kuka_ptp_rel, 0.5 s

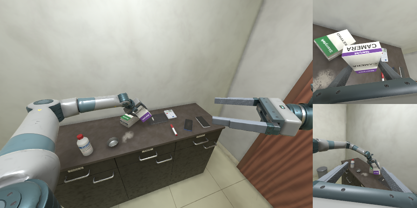R joints 54 31 -20 124 -78 68 -11, 509 -27 489, 6 98 -19, 100 -6 1, 128. L joints 83 67 -92 99 -121 48 99, 740 461 186, 66 -3 -75, 61 -57 55, 93. Torso joints 806. Camera 138 39 695, 78 36 -51, 42 -91 0

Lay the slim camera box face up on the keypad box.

L: PTP_REL {A1 -0.20, A2 0.35, A3 1.65, A4 -3.33, A5 0.96, A6 0.90, A7 17.68}
L: GRIP(90.2)
